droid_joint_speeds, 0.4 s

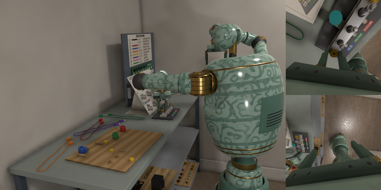R joints 139 50 -95 107 -108 135 -135, 408 -236 332, 0 0 -100, -57 -82 0, 110. L joints 100 33 -96 96 120 -100 61, 514 142 65, 1 -1 -100, -55 -84 0, 30. Torso joints 286. Base. Camera -746 1047 537, 83 -50 -23, -53 -85 -6

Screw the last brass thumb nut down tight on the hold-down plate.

[0.00, 0.00, 0.00, 0.00, 0.00, 0.00, 0.00, 0.00, 0.12, -0.02, -0.17, 0.00, 0.03, 0.14, 1.02, 1.00, 0.000, 0.000, 0.000, 0.000]
